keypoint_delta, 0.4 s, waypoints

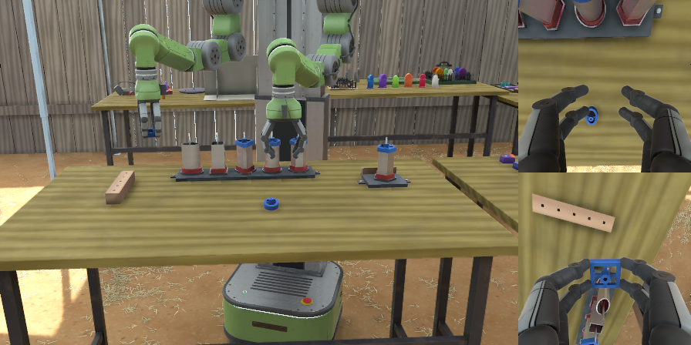R -322 327 1415, -1 100 -1, -31 1 95, 39, tips 18 -26 146, 18 29 146, -18 28 146, -18 -27 146. L 61 364 1302, 0 100 1, 100 0 -1, 47, tips 18 31 146, 18 -31 147, -18 -31 146, -18 31 146. Base. Camera 478, 0 31 95, 100 2 0

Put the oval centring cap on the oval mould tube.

R644465522490500514517499491t500523491i500467487m500467487r500531487 L469551407503500499494500500t500501500i500499500m500499500r500500500 B500500500
